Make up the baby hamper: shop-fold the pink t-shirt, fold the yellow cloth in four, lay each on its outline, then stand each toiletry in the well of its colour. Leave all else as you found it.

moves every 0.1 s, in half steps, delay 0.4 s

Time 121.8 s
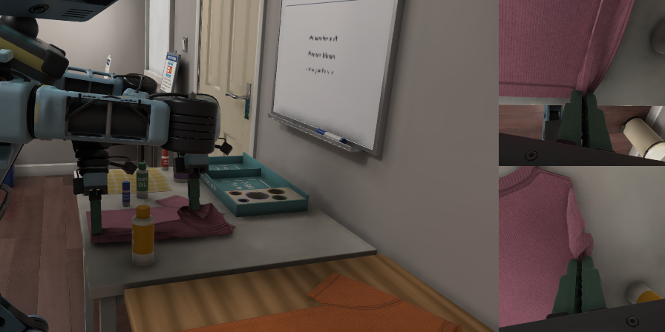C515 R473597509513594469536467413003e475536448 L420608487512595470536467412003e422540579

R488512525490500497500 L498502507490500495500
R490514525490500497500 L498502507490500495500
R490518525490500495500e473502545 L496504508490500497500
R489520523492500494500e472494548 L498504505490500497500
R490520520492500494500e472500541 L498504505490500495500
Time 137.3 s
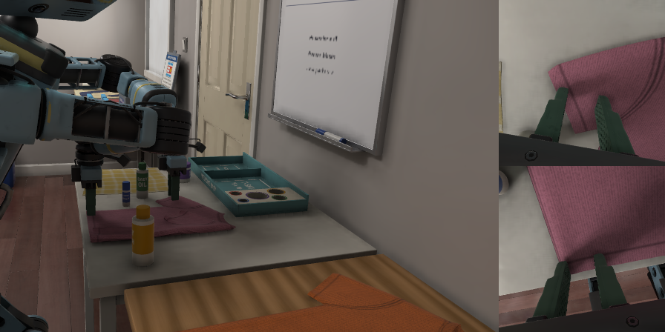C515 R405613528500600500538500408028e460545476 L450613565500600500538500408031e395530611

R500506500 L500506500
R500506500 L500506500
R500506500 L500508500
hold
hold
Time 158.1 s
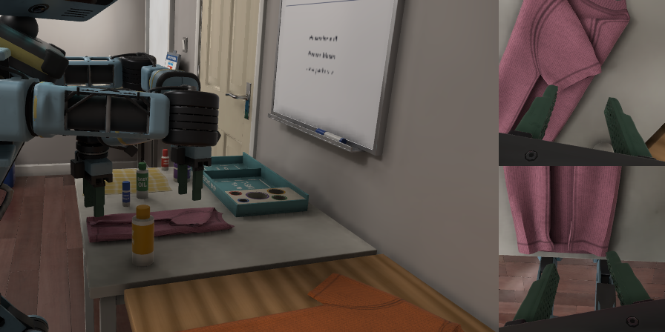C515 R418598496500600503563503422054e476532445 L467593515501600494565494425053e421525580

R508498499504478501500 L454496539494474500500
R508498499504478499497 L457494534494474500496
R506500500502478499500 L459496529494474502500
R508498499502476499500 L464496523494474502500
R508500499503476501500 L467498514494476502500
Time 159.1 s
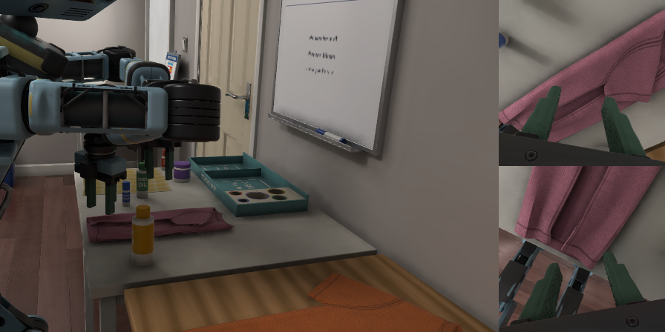C515 R422597496497600507590506456047e478529439 L445590534505599485593489464046e400523607

R515502501506470492500 L466514476494474500500
R518502502506470492500 L464516475496474499500e504506499
R517502500506470492500e500488489 L464516475495474498500e505508496
R517502500506472492496e500486489 L466516474495474498497e505514496
R516502503505472490500 L466516476493474498500e506522494
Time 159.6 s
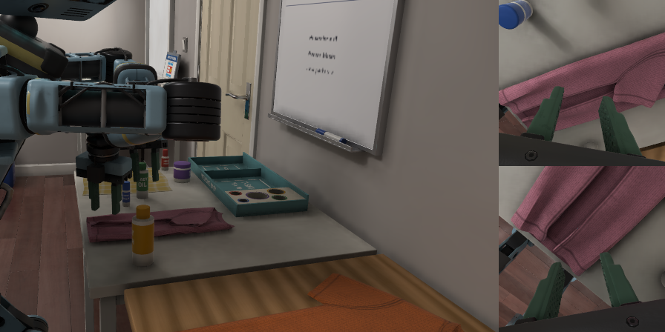C515 R425598496500599511598502478041e478528436 L438591531510598482598487485040e397524609

R514504504506470492500 L471516478493476498500e506524494
R511502502506470492500 L474516481493476498500e507522491
R511500502506470492497 L480512484495474498497
R507502502506470492500 L485510488496474499500
R505500502506472492500 L491506493496476499500
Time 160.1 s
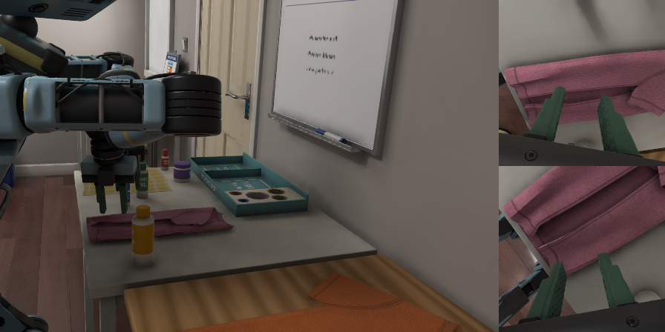C515 R429598496504599516600495506037e478525433 L429595525517597481598485510037e398528608

R503500501504484494500 L495502498496484499500
hold
R500500500500500500500 L500500500500500500500
R500500500
B499500500
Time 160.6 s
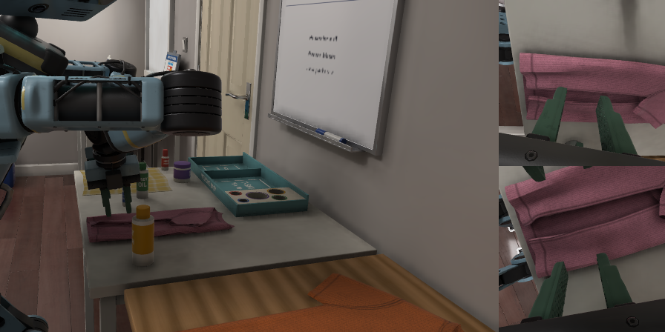C515 R432599497507597522593486533034e478524430 L423598520523595480593485533034e400533607

B490500500
B476500500
L495498498 B465500500
B464501500
B474501500
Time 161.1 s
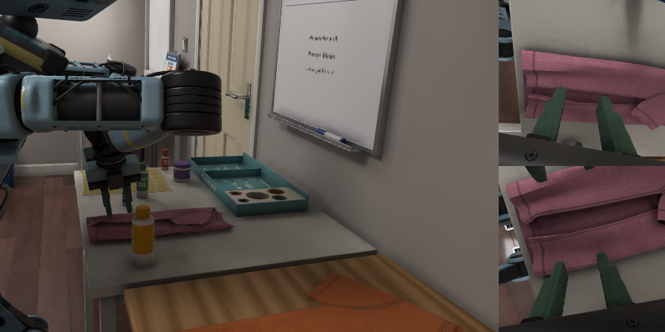C515 R432599497507597524592484537034e478524430 L423599520524595480591485538034e400534607

hold
hold
hold
hold
hold
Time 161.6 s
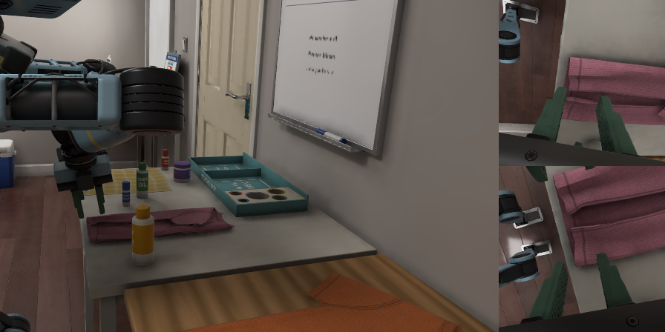C515 R418598491508597524591484537034e464524425 L409598515524595480591484538034e386534601

hold
hold
R502504499 L500504500
R500508500 L500508500
R500514500 L500516500
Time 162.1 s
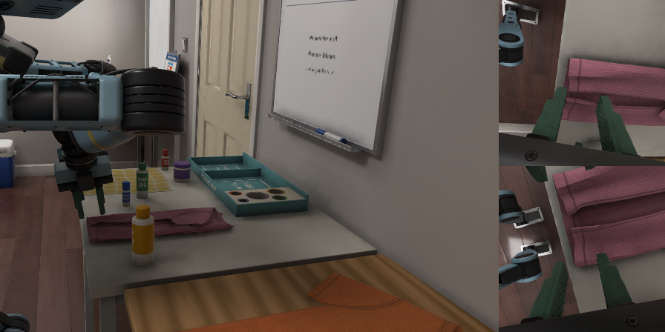C515 R418599492508597524592484537034e465524425 L409598515524595480591485538034e386534602

R503520501 L500522500
R503526501 L500526500
R503528501 L500528500
R503528501 L500530500
R503528501 L499530498
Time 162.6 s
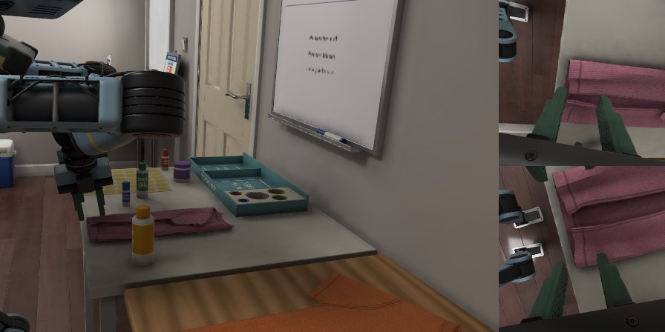C515 R418600492508597524592484537034e464525425 L409600515524595480591485538034e386535601

R503526501500498500500 L499528498
R502524499 L500524500
R502518499 L500518500
R502510499 L500510500e502502499
R500504500 L500506500e502498499
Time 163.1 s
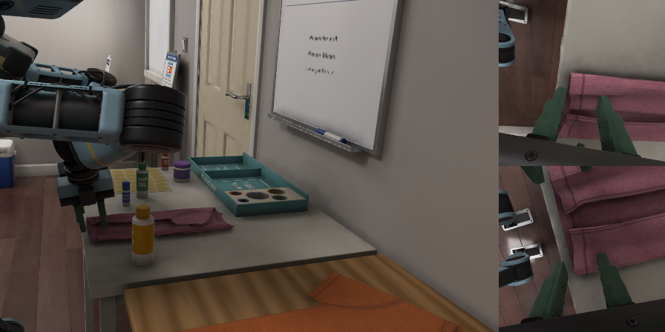C515 R419608492507597524592484537034e465531425 L409608514524595480591485538034e386541601

Le500498500
hold
hold
hold
R501502502
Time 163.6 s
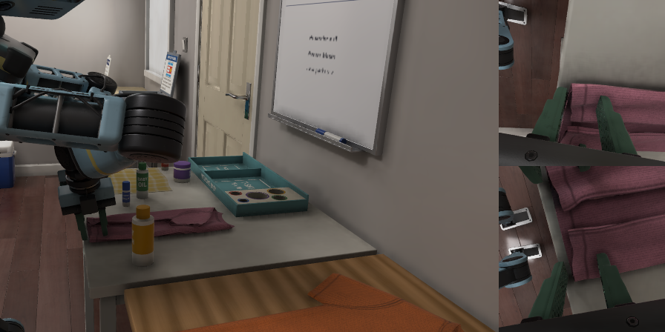C515 R419612492507597524591484538034e465534425 L408612514524595480591485538034e385544600

R501504502 L502502499
R501506502 L501504497
R500506500 L501506497
R500504500 L502506499
R501504502 L500506500
R501506502 L500506500
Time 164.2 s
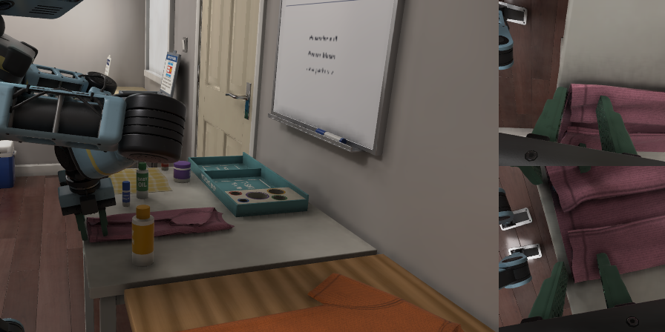C515 R419612492507597524591484538034e464534425 L409612514524595480591485538034e385544600

hold
R500506500 L502504499
hold
L502506499
L502504499
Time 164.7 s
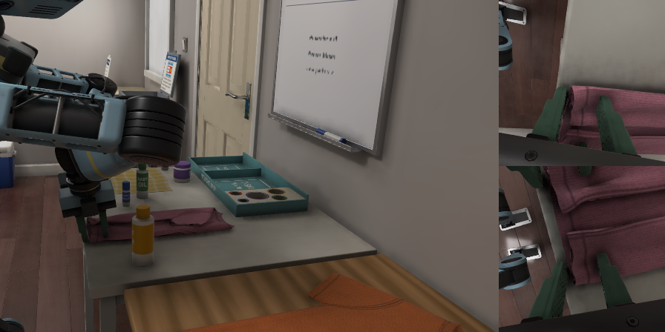C515 R420613492507597524591484538034e464535426 L409614514524595480591485538034e386545600

R500504500
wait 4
R501504502501500502497 L502504499499500498495
R503506501 L504504501
R505504502500500500491 L505504502499498498490
R507504502 L507504502500498500490
R508502504499500498497 L507504502500500500492
R508504504 L510502503
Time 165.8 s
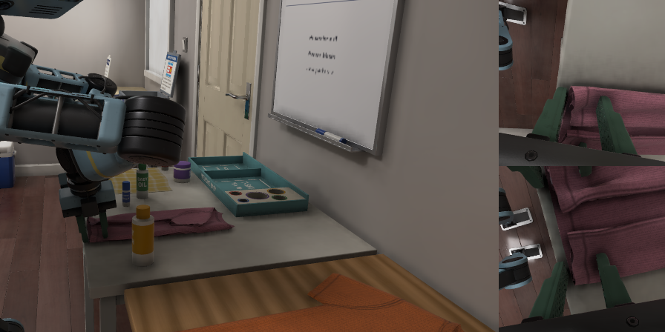C515 R420613492507597523591485538033e464535425 L409614514524595480592485537034e386545600

R508504504502502499497 L510502503499500498495
R508504504 L507502502
R508504504500500500495 L504502501500500500497
R508504504 L507504502
R505504502500500500496 L507502502500500500495
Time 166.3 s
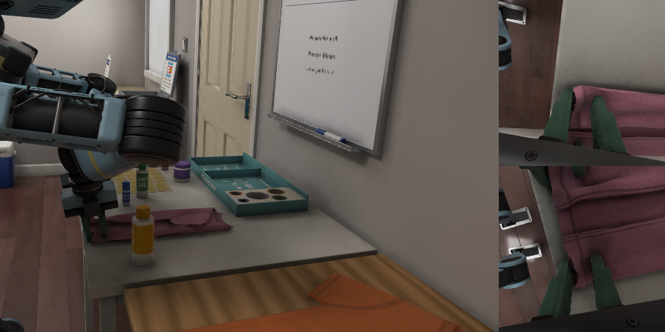C515 R420614493507597523591485538019e464535425 L410614514524595480591485538018e385545600

R505504502
R504504501500500500497 L505504502500500500497
R504504501 L505504502
R504504501500500500497 L505504502500500500497
R507504502 L505504502
